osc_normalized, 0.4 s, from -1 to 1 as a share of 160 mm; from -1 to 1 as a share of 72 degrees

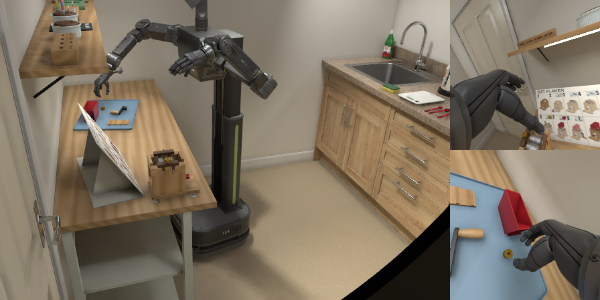R 502 -344 98, -3 -2 -100, 96 29 -3, 35, tips 12 15 105, 20 63 105, 5 63 105, -8 33 56, -18 33 50. L 390 501 451, 57 -25 -79, -79 -45 -42, 81, tips 13 10 103, 18 -89 104, 3 -90 105, -11 -90 102, -24 -88 86. Base. Camera 977 1903 924, -44 -77 -47, -88 48 2

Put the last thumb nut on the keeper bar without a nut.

[0.044, 0.010, -0.131, 0.005, -0.008, -0.017, 0.12, 0.000, 0.000, 0.000, 0.000, 0.000, 0.000, 0.000, 0.000, 0.000, 0.000, 0.000, 0.000, 0.000, 0.000, 0.000, 0.000, 0.000, 0.000, 0.000, 0.000, 0.000, -1.00, 0.000, 0.000, 0.000, 0.000, 0.000, 0.000, 0.000, 0.000, 0.000, 0.000, 0.000, 0.000, 0.000, 0.000, 0.000, 0.000, 0.000, 0.000]
